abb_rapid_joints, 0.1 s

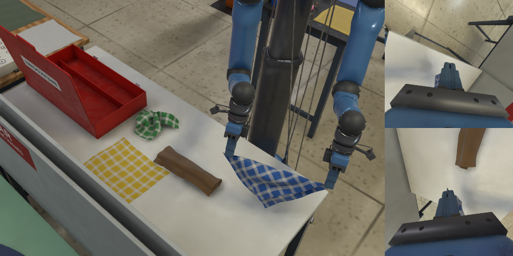R joints 4 -3 128 -7 -103 -76, 460 -268 233, 36 -14 -92, -86 33 -39, 3. L joints -17 18 101 1 -96 -93, 586 51 236, 36 -14 -92, 86 -33 39, 2. Torso joints 828. Base. Camera 1374 -416 1305, -69 1 -72, -1 100 3
T_ROB_R: MoveAbsJ [4.2,-3.0,127.8,-6.5,-102.8,-75.9], vmax, fine, tool0;
T_ROB_R: g_MoveTo 2.7;
T_ROB_L: MoveAbsJ [-17.4,18.4,100.7,1.4,-96.2,-93.4], vmax, fine, tool0;
T_ROB_L: g_MoveTo 2.3;
Set_torso [828.1];
Set_base [0.0,0.0,0.0];

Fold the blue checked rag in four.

T_ROB_R: MoveAbsJ [4.2,-2.9,127.9,-6.6,-102.9,-75.9], vmax, fine, tool0;
T_ROB_R: g_MoveTo 5.7;
T_ROB_L: MoveAbsJ [-17.4,18.4,100.7,1.4,-96.2,-93.3], vmax, fine, tool0;
T_ROB_L: g_MoveTo 0.0;
Set_base [-0.1,-0.1,0.0];
